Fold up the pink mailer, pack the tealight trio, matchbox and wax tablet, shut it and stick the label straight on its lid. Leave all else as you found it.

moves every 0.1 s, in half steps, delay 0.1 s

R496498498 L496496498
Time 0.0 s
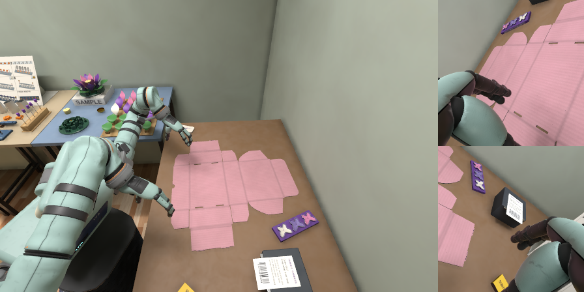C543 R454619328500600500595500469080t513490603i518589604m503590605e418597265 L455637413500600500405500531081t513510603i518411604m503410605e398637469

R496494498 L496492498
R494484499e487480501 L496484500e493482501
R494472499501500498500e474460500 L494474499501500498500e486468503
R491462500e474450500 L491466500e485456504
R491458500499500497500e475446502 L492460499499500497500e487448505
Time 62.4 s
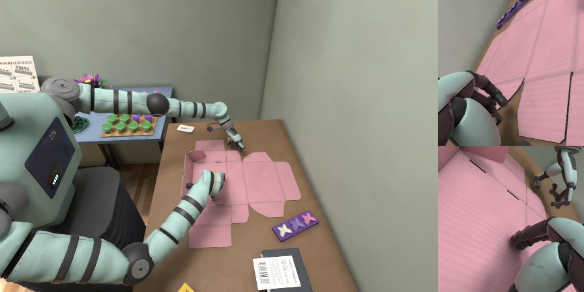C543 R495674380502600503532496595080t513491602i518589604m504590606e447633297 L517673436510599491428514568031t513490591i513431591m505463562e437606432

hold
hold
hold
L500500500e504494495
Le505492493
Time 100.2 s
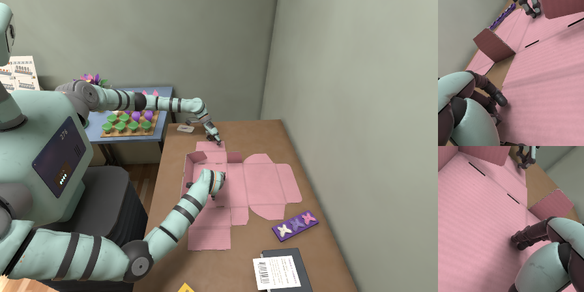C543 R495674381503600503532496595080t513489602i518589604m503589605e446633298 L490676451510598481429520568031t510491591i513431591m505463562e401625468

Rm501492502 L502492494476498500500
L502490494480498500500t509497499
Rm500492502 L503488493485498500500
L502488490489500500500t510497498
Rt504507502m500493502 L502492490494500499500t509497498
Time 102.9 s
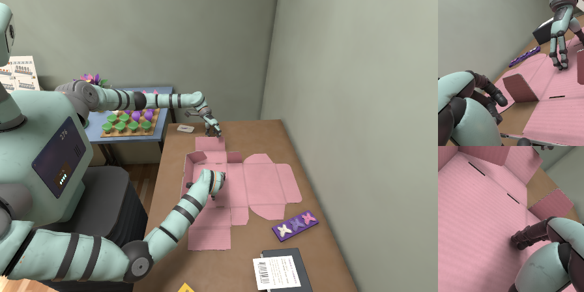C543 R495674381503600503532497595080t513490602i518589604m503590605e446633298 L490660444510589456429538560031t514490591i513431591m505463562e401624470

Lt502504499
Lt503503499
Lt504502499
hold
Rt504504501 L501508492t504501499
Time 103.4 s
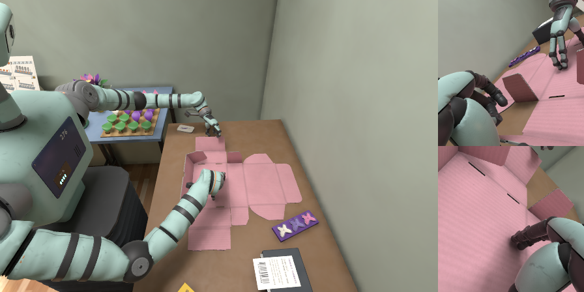C543 R495674381503600503532497595080t513490602i518589604m503590605e446633298 L490660444510589456430537560032t512492591i513431591m505463562e401624470

hold
Lt505501499
Rt504504500
Lt505501499
L502508494
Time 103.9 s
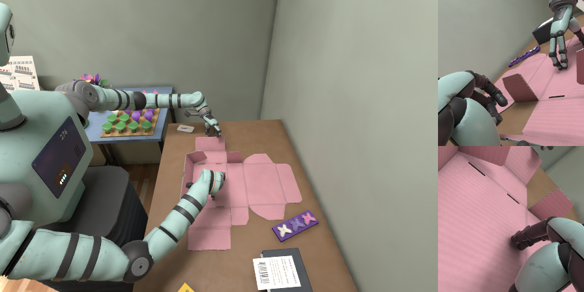C543 R495674381503600503532496595080t513489601i518589604m503590605e446633298 L490660444510589456429537560031t513490591i513431591m505463562e401624470

Rm500496501 L503518514515498500500
Rt504505501 L501530538537498501500
Rt504505502 L500550539535498500500t502502499
Rt504506502m500496502 L503568529518500499500t498500500
L503554514506500501500t497499500
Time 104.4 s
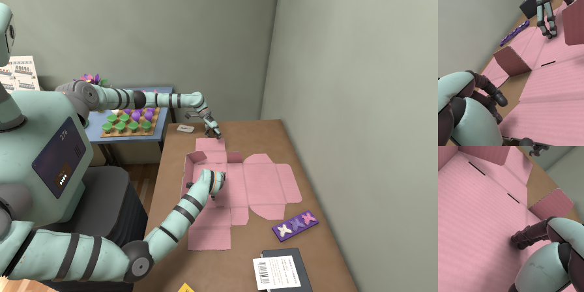C543 R495674381503600502532497595080t513489602i518589604m504590605e446633298 L490672452510597476429524566031t516491591i513431591m505463562e401624469

Rt504507502 Lt497499500
L501502498
hold
L503500499t499500500
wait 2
L504502500
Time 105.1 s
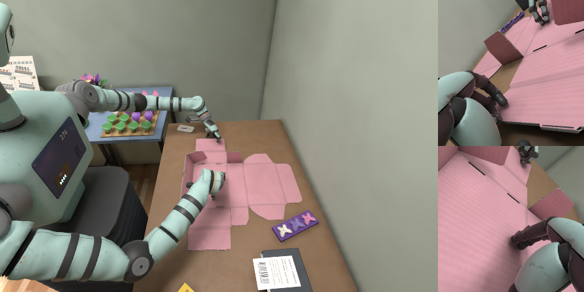C543 R495674381503600502532497595080t513490602i518589604m504590605e447633298 L490674453510597477429523566030t513490591i513431591m505463562e401625468

hold
Rm499496503
hold
hold
hold
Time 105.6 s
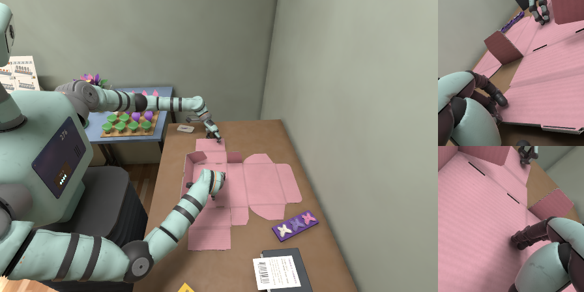C543 R495674381503600503532496595080t513490602i518589604m503590606e446633298 L490675453510597477429523566030t513490591i513431591m505463562e401625468

Rt504506501
hold
Rm500496501
hold
Rt504505501
hold
hold
Rm499496502
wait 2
L504500486494500499500
L503500473487498501500
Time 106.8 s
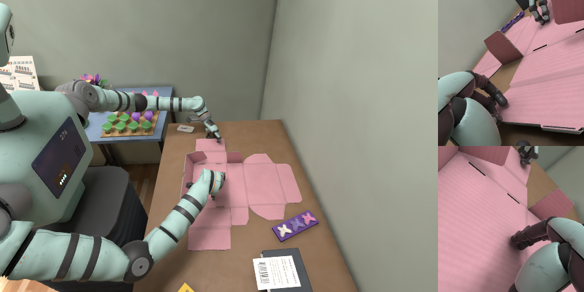C543 R495674381503600503532497595080t513490602i518589604m503590605e446633298 L490675453510597476429524566030t513490591i513431591m505463562e401626468

L503494468482498501500
L504484465480500500500
L503456462485502500500
L502428460492504499500
L502418451494508498500e496468524
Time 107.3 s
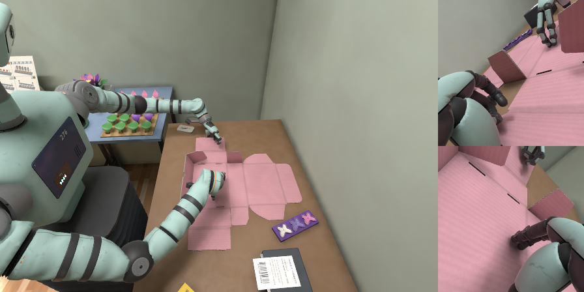C543 R495674381503600503532497595080t513489602i518589604m503590605e446633298 L490667443511592463429533562030t512490591i513431591m505463562e400626469

Rt504505501 L501422442496510498500t501500500e505470519
L501440442499510497500e509480510
Rm500496502 L503460449502510496500
L502468451505510498500
L503472447505510498500t503499499
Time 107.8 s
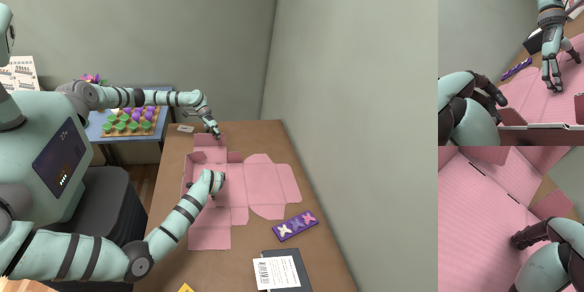C543 R495674381503600503532497595080t513490602i518589604m503590605e447633298 L490650428510592462436535569032t511491591i513431591m505462563e402619472

L502480429508514497500t504498499m500501499
L502490409512518498500m500502499
L502506400513518499500t506497499m500502499
L503520408512516498500
L503522443505508498500t508496499
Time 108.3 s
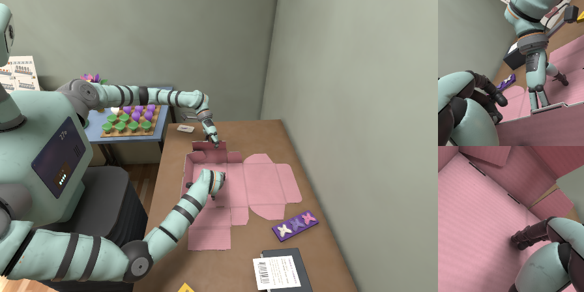C543 R495674381503600503532497595080t512490602i518589604m503590605e447633298 L489646407507596473449527582032t511491591i513431591m505461565e413618468

L504508480m500502498
Lm500500499
hold
L502500501t499501500
hold
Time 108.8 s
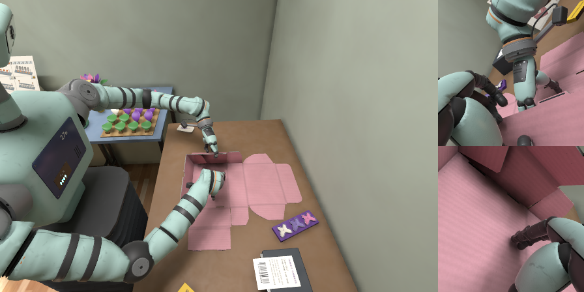C543 R495674381503600503532497595080t513490602i518589604m504590605e447633298 L489648402507596474451526583028t516488590i513431591m505463562e413619467

Lt498502500
L504500506t498502500
L504494537495494502500t498502500
L505488570488486503500t498501500
L506494592483482504500t498501500
